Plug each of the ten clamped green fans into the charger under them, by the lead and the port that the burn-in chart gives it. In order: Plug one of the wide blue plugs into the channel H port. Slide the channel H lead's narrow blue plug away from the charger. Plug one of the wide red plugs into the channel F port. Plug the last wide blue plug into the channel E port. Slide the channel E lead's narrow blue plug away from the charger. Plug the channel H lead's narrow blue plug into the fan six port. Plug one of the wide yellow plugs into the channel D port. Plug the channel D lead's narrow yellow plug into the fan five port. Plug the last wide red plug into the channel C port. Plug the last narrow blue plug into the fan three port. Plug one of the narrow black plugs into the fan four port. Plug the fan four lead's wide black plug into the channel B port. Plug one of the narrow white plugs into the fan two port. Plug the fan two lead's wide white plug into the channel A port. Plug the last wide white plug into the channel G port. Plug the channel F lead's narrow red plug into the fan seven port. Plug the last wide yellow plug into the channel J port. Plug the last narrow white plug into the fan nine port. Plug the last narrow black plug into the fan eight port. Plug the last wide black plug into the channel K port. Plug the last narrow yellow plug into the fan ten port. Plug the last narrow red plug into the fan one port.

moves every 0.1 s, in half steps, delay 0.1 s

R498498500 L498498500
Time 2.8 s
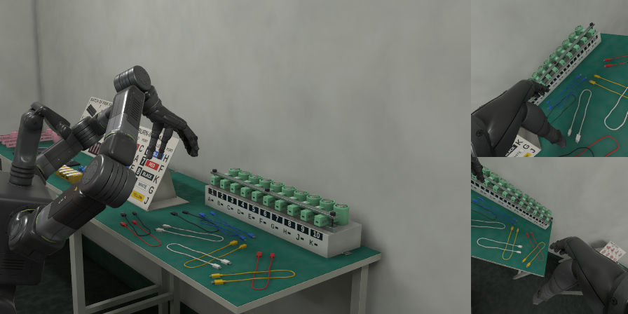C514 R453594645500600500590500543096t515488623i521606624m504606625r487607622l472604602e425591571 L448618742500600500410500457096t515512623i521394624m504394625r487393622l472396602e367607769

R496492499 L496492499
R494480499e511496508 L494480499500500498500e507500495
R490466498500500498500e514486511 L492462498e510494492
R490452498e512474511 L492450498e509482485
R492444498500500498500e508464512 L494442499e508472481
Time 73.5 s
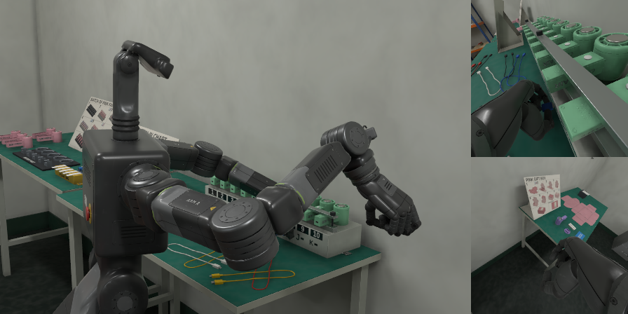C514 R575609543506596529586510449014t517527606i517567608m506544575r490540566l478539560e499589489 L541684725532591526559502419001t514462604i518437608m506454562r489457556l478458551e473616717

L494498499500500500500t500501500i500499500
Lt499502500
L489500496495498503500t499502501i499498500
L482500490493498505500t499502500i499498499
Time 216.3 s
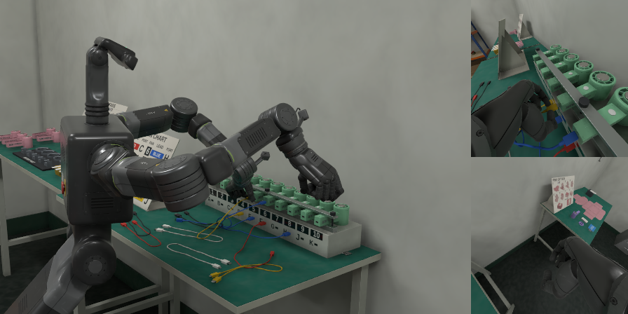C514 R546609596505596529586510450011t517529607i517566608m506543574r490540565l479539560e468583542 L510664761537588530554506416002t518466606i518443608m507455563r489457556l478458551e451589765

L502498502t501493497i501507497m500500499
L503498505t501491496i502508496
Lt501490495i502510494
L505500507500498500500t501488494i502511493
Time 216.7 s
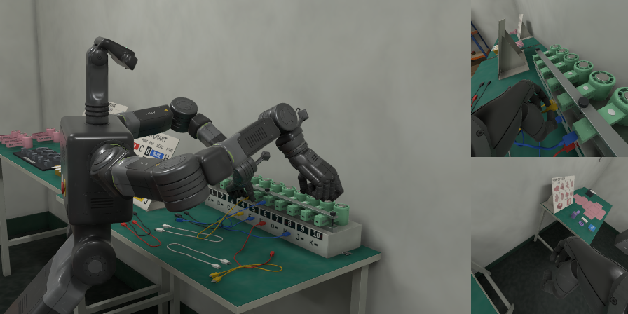C514 R546609596505596529586510450011t517529607i517566608m506543574r490540565l479539560e468583542 L510664761536588530554506416002t518466606i518443608m507455563r489457556l478458551e451589765

L507500507500496500500t502487493i502513492
L507498507t503485492i503514491
L507498507t503484492
Li501515490
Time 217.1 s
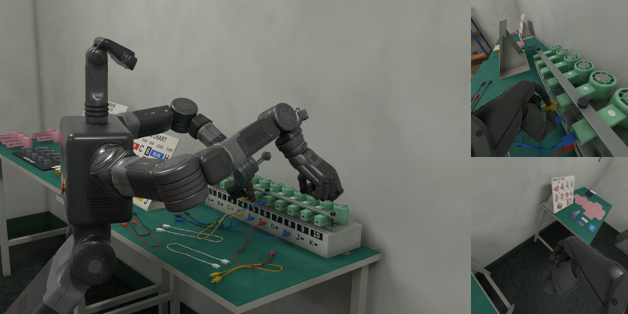C514 R546609596506596529586510450011t517529607i517566608m506543574r490540565l479539560e468583542 L510664761535588530555506417002t517465606i521443608m507455562r489457556l478458551e451590765

hold
hold
hold
hold
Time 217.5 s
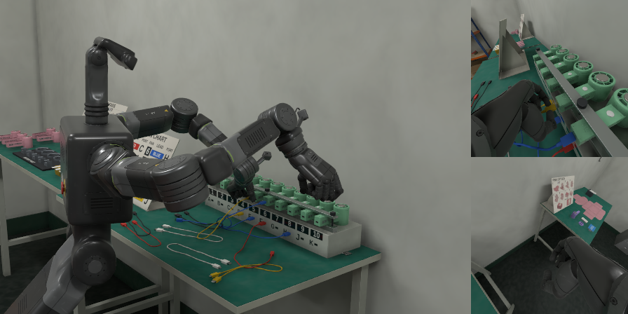C514 R546609596505596529586510450011t517529607i517566608m506543574r490540565l479539560e468583542 L511664761536588530555506417002t517466606i519443608m507455562r489457556l478458551e451590765

L499498504498502500500t504485492i503514491
L496498501498504500500t504487493i503513492
L492498498i502512493
L491500496500502500500t502491496i502508496
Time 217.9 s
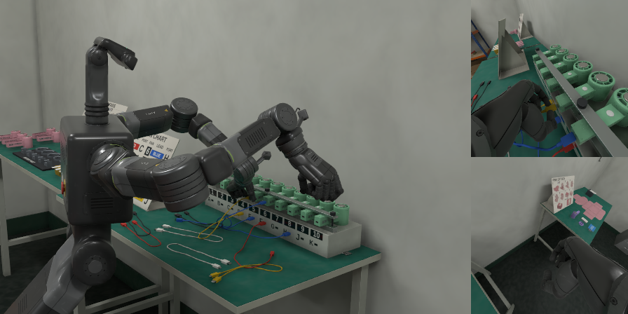C514 R546609596505596529586510450011t517529606i517566608m506543574r490540565l479539560e468583542 L511664761536588529554506416002t518466606i518443608m507455562r489457556l478458551e451589765

L489498494t501495498i501505498
L489498494
Li500505497
L496498499
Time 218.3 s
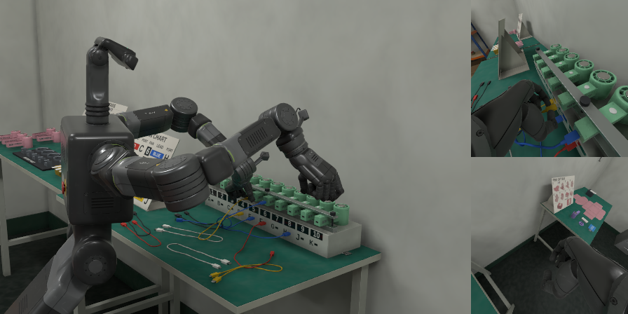C514 R546609596505596529586510450011t517529606i517566608m506543574r490540565l479539560e468583542 L509664760537588529553506415002t519466607i519443608m507455562r489457556l478458551e451589766

hold
hold
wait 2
Li501504498
hold
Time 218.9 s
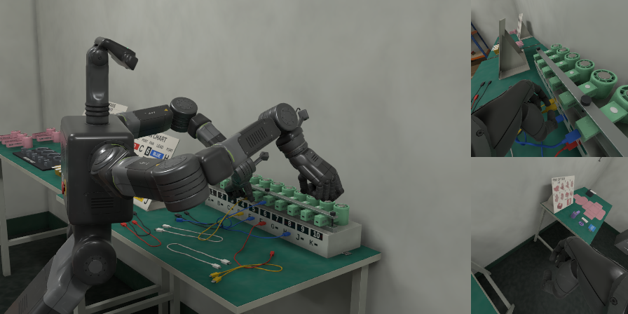C514 R546609596505596529586510450011t517529606i517566608m506543574r490540565l479539560e468583542 L509664760536589529553506416002t519466607i518443608m507455562r489457556l478458551e451589766

hold
L499498504505502493500
L501498506511504488500
L501498506508504489500
